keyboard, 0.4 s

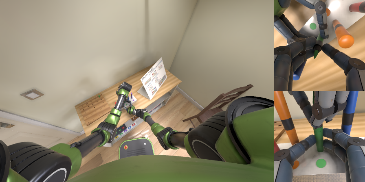R -125 874 425, -59 11 80, 80 0 59, 8, tips 0 -13 144, 12 12 146, -12 12 146. L -131 829 431, 11 99 -2, -97 11 23, 9, tips 0 13 145, 12 -14 147, -12 -12 146. Base. Camera 939, 0 84 54, 100 0 0

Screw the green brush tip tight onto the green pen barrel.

R> x8 L> a1 x9 thumb 0 -4 -1 index 0 3 -1 middle 0 4 -1
